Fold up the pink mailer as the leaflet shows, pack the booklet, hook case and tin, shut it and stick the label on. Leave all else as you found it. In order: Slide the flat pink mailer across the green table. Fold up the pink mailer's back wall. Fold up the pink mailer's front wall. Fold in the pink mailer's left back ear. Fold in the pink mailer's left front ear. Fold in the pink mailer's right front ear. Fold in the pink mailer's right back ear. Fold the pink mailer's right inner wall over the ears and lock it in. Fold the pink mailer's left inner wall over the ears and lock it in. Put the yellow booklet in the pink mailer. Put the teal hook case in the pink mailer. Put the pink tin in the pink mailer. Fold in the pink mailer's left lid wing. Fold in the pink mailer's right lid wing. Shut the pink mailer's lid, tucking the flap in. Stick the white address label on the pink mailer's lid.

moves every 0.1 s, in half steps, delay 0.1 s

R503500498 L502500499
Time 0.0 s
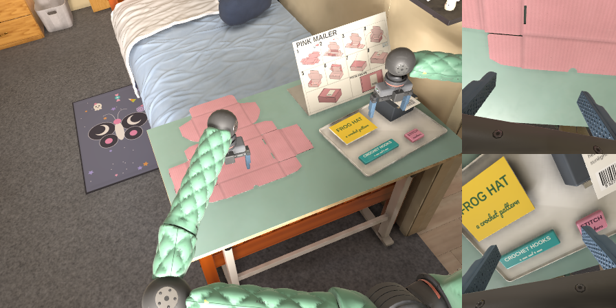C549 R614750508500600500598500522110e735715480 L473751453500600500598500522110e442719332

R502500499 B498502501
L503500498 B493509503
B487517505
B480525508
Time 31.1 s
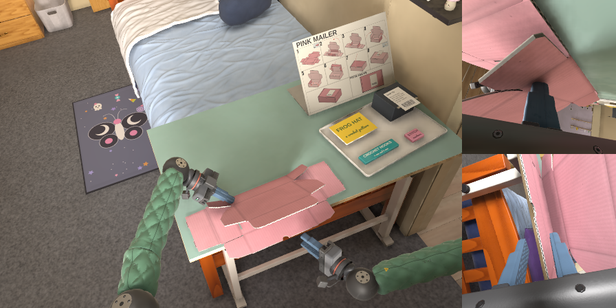C549 R529780403433511574496401511030e688759384 L474772436580556478527499596000e424718324

hold
hold
hold
hold
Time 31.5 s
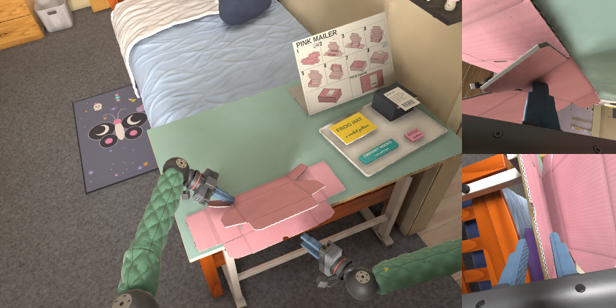C549 R528780403433511574496401511030e688759384 L474772436580556478527499596000e424719324

hold
hold
hold
hold
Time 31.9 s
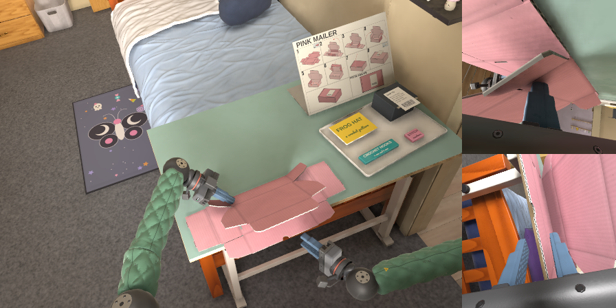C549 R528780403433511574496401511030e688759384 L474772436580556478528499596000e424719324

R498502501
R492502517 L504528492
R487502533 L504524495
R482502541 L502516499
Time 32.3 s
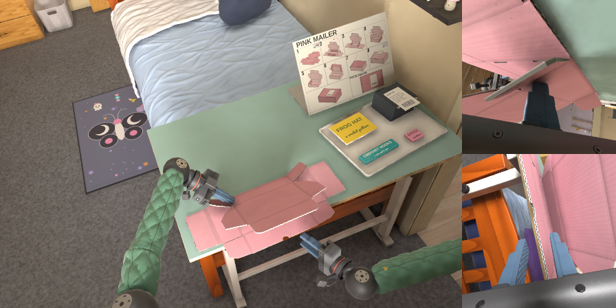C549 R528780404433511574496401511030e687759385 L474772436580556478528499596000e424719324

R482502541e484488519 L499506503
R486502539e484488519 L499500506
R488502532500500500470e486490515 L497494509
R494502516 L497490509
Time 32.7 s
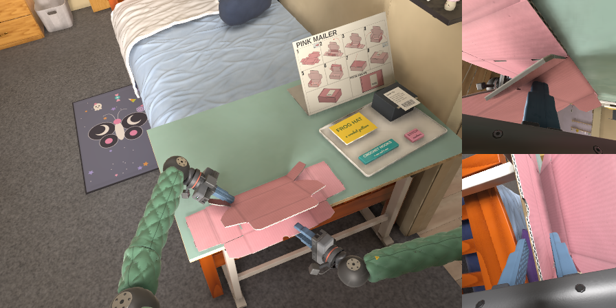C549 R524780413433511574496401511030e684757388 L474772437579557477528500596000e424718325

R499500506 L496488512
R502502499 L496488515499500496500e522494529
L494488519498500489500e529498536
L493490522496500488500
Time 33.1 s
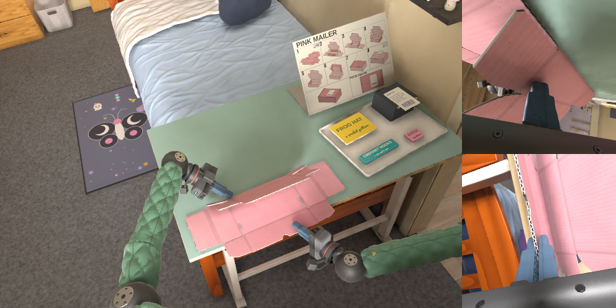C549 R523780416433511574496401511003e683757389 L473769440579557477528500596000e425716328

L493492525497500485500
L490494528496498483500
L487498531496494483500
L487502531496490483500
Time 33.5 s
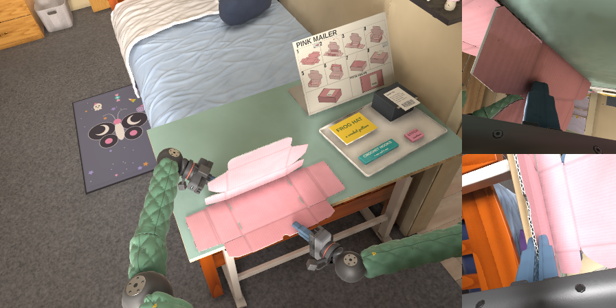C549 R523780416433511574496401511003e683757389 L470767445585548476528500596000e432717335

L484506530497484485515
L468512532498474494500
L448518531501464504540
L432526525500462510540
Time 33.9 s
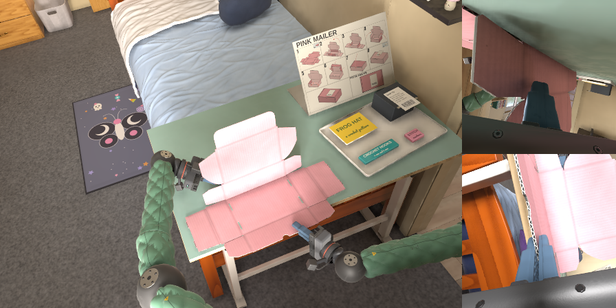C549 R523780416433511574496401511003e683757389 L465768454592537486515500599000e437720339

L427534521500464510539e493500493
L434534516500470507500e501498497
L451524510502478506500
L475514503
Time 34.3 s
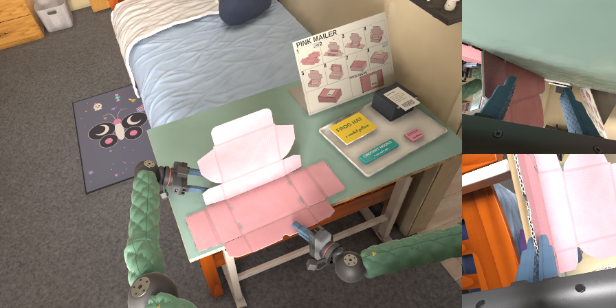C549 R523780416433510574496401510003e683757389 L450774459590543509490500599060e433720334

L493506500501496502500
L502502499
hold
hold
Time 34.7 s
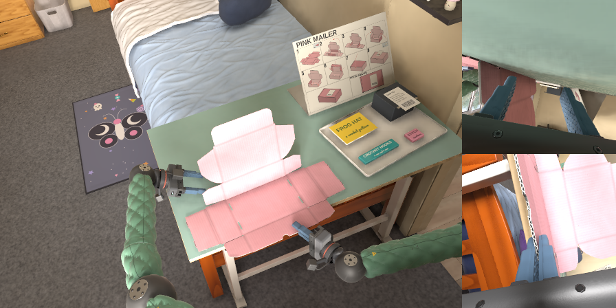C549 R523780416433510574496401510003e683757389 L447776460589544514485500599060e432721333

hold
R502500499493500497500 L510500472500494500500
R500494500485500496500 L520500448500486500500
R498490501473500489500 L517500437500480500500
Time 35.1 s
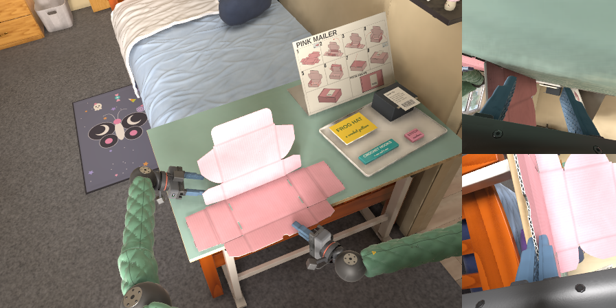C549 R523780416433513573495401513003e683757389 L448776456588544517481500598060e429722329

R499486503461500483500 L519498443500478500500e445512409
R501486504452500480500e484434555 L523500448499476498500e453506414
R498488508446500479500e477426562 L531500450501476497509e461508418
R497486509444500475500 L537496462502484499500
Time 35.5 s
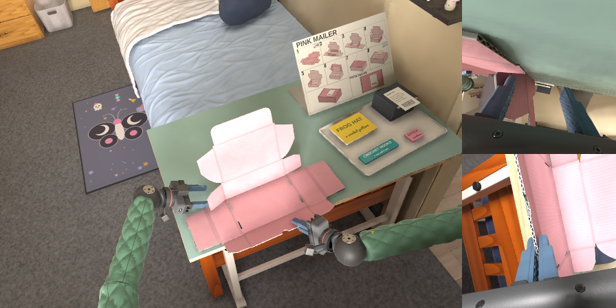C549 R523776417436541565483410540003e682747396 L453776445584544531465500594060e415724306

R496486512441502475500 L545494477502494499516
R496488512441502475500 L553490495503500493500
R496490515441502475500 L556490508504500485500
R494490516441502475500 L556490515508500480500
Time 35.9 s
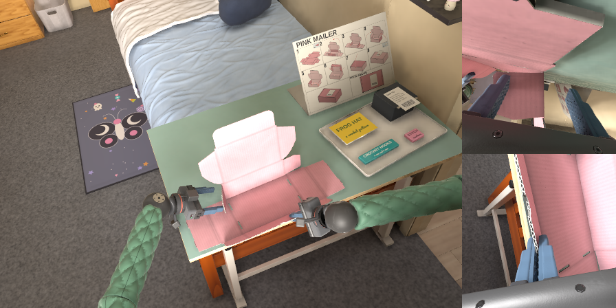C549 R522773420446573542469437571003e677732408 L462774441584541536461500592076e411725297

R494492516445500477500 L550488519511500478481
R495496513449500479500 L545490520510500479500
R496498512455500480500 L540492519508500480460
R495500511460500484500 L526496513505500487460
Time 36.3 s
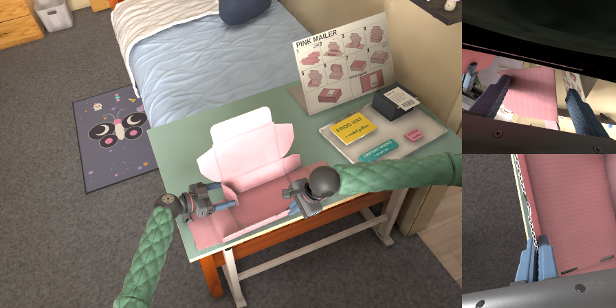C549 R520771423460591510462474589003e669722415 L472772446589525538461500592066e416734300

R497500509467500487500 L512500506502502496460
R496502505476500490500 L507498500500508500464
R498502504484498494500e473496506 L507500495500514500500
R498502501492498496500
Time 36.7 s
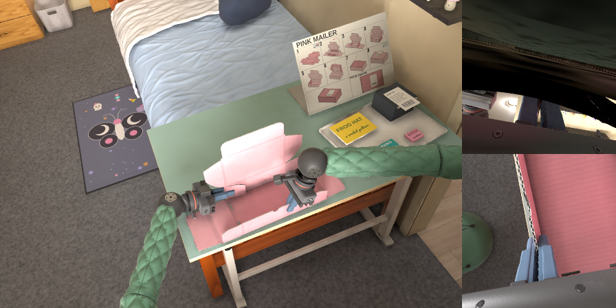C549 R519771425468594491461496592003e662720417 L474771447591521536463500593006e420737303

L506500498500504500500
hold
R500502500
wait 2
L509500492500494500516
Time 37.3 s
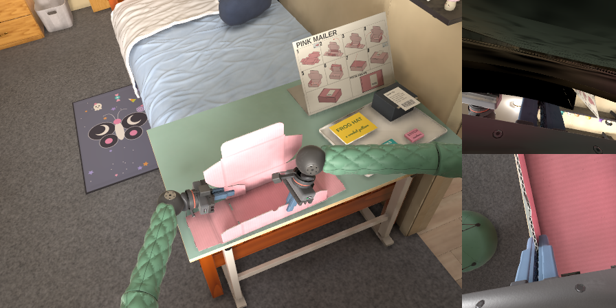C549 R519771425470594487461500592003e661719418 L474771447592521533467500594006e420737304

L510500483498486501533
L503502473498490504500
L493504468497498509534
L475506471493500515500
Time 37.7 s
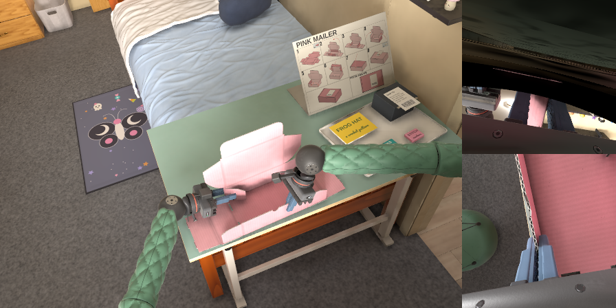C549 R519771425470595487460500592003e661719418 L475772444590522538461500592031e418737299

R503502501500502500500 L462508470493502522500
R503502501 L449500450511516534500
L438492428528532544460
L447488415537542550460e463450464
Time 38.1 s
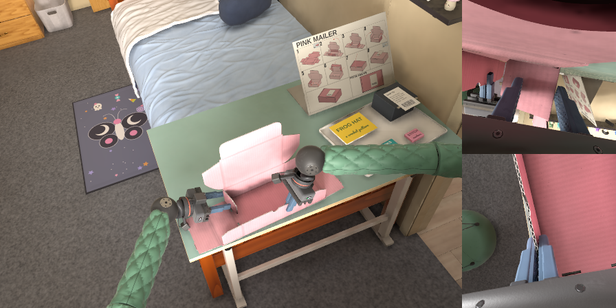C549 R519771425470595487459500591003e661719418 L467772437586536535465493594044e411730293

L462494412539546553460e464450459
L474500409540548555460e467452455
L485502411542546554500
L494504417542546554500
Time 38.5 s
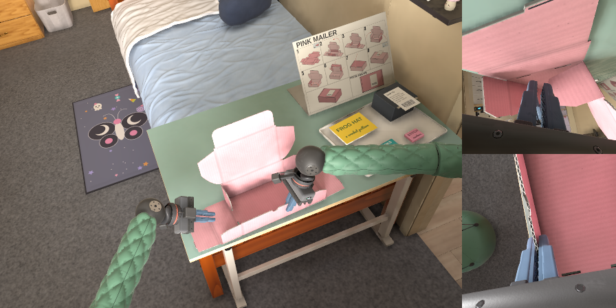C549 R519771425470595488460499592003e661719418 L457771419577560522505460592000e403719282

L502504426540546555500
L514504439539546553500
L525506449539546553500
L534508457538544552500
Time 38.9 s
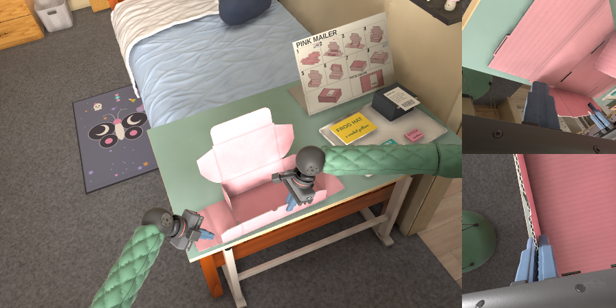C549 R519771425470595488461499592003e661719418 L457772403555581522552447566000e397712269

L543508471535540547500e495488493
L559506501522524529500e505502528
L571504526e515518557
L548504530
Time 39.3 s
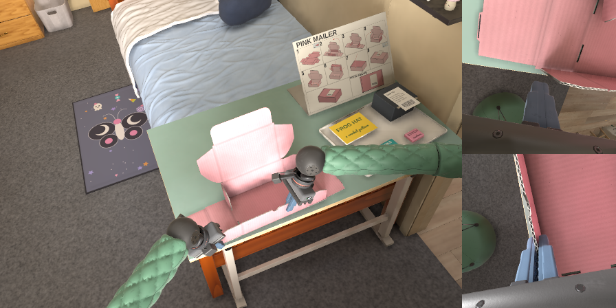C549 R519771425470595488461499592003e661719418 L467773398535589530582456536000e396709267

L511502524497500499500
L491500526496502498500
L488500532495504496500
L493500539493504497500
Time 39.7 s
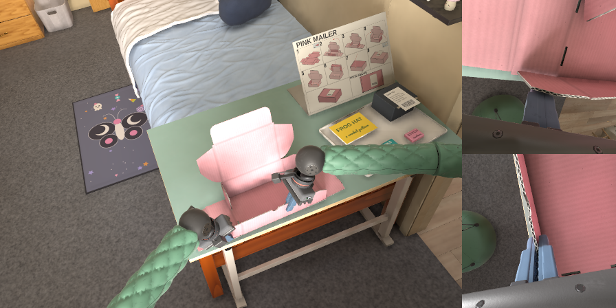C549 R519771425470595488461499592003e661719418 L471774404535589529583456535000e398711275

L500498546493502497500
L511498548494502499500
L523500545494502499500
L532500536493504497500
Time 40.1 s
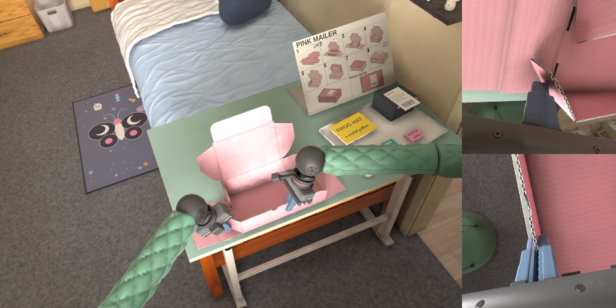C549 R519771426470595488462499592003e661719417 L471774413538590523583456535000e402713285

L538500530493504497500e522506557
L540500523494504499500e522504553
L541498513494502499500e519506542
L544500504493502497500e518508536
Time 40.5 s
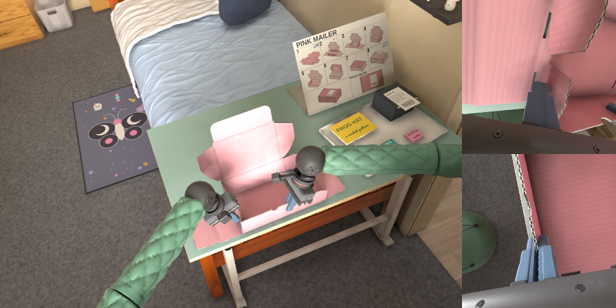C549 R519771426470595488462499592003e661719418 L478774420540590517583457535000e406714295

L544500497495502496500
L539500490496502498500
L534500486
L529500485
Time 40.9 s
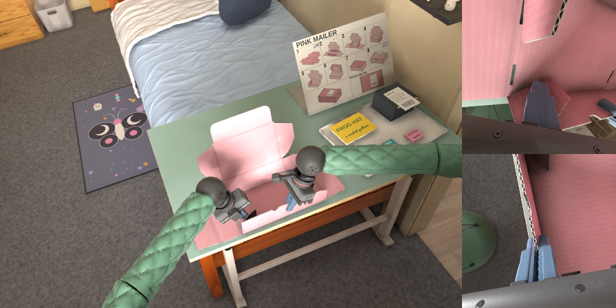C549 R519771426470595488461499592003e661719418 L486774420542590513583456536000e408715300

L521502485
L512502489
hold
L502500496499502498500
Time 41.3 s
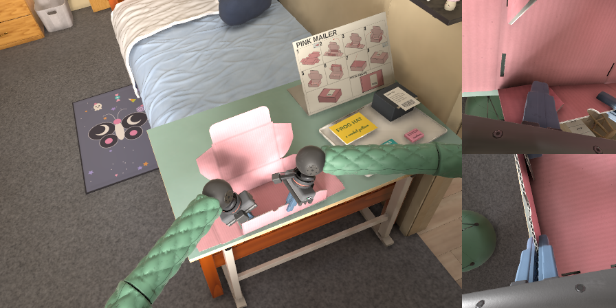C549 R519771425470595487460500592003e661719418 L490774418542590513583457536000e408716300

hold
hold
L487502509
L469502519500500500500
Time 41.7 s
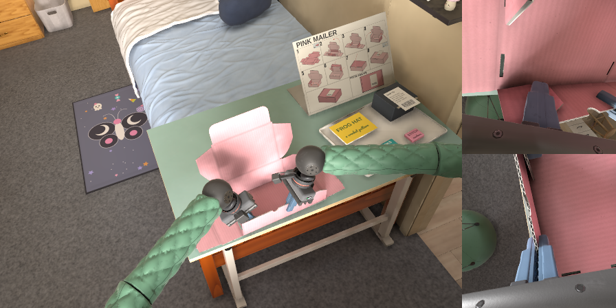C549 R519771425470595487460500592003e661719418 L490774418542590512583456535000e408716300

L454500517504498502500
L448500506508496504500
L448500492509494503500
L451498485509494506500e483488468
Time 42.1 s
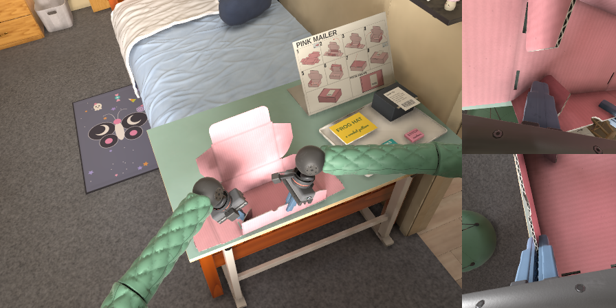C549 R519771425470595488461500592003e661719418 L483774421541590514583456535000e407716298

L461482493514494517500e485476481
L467462505520494530540
L477456513523492537540
L485454520526490541540
